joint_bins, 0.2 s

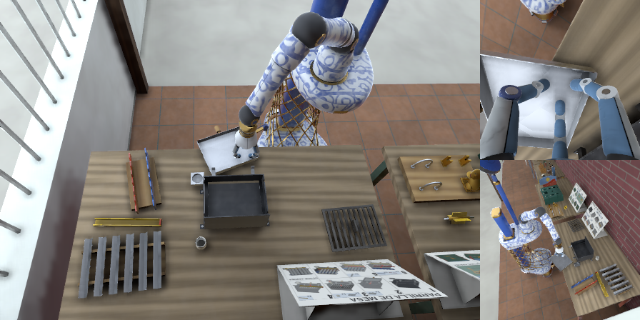R joints 46 51 -8 103 14 27 -63, 344 -362 19, 0 0 -100, 100 0 0, 38, tips 0 -27 147, 23 14 147, -23 14 147. Torso joints 561. Base. Camera 981 -483 1114, -48 8 -87, 6 100 6

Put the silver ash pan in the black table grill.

128 131 131 123 130 127 129 70 128 128 128 128 128 128 128 128 128 128 128 128 128
